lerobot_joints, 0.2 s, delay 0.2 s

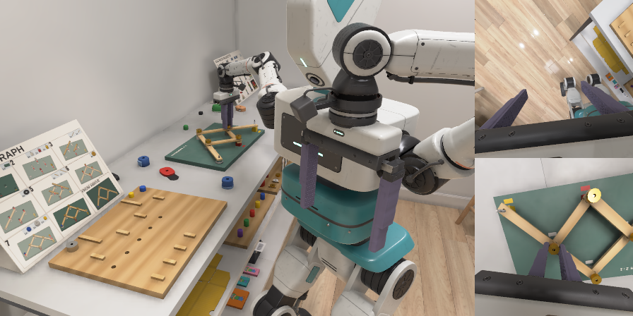R joints 65 130 -107 48 -53 75 167, -133 -787 847, 0 -1 -100, 97 23 0, 24. L joints -9 138 37 105 -39 94 -143, 349 268 1107, 0 0 -100, 0 -100 0, 128. Torso joints 272. Base. Camera 749 570 1442, -51 -74 -43, -82 57 -2
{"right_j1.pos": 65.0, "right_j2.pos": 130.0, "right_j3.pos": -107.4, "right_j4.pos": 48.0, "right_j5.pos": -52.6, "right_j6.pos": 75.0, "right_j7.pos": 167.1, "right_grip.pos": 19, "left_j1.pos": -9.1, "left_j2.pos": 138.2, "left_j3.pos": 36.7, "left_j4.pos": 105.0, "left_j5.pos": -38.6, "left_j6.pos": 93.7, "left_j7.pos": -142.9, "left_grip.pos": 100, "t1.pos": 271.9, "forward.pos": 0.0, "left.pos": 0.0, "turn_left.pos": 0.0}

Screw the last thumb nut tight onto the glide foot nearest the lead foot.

{"right_j1.pos": 64.9, "right_j2.pos": 129.5, "right_j3.pos": -107.6, "right_j4.pos": 47.3, "right_j5.pos": -52.2, "right_j6.pos": 75.4, "right_j7.pos": 168.8, "right_grip.pos": 31, "left_j1.pos": -9.1, "left_j2.pos": 138.2, "left_j3.pos": 36.7, "left_j4.pos": 105.0, "left_j5.pos": -38.6, "left_j6.pos": 93.8, "left_j7.pos": -142.9, "left_grip.pos": 100, "t1.pos": 271.9, "forward.pos": -0.2, "left.pos": 0.0, "turn_left.pos": 0.0}
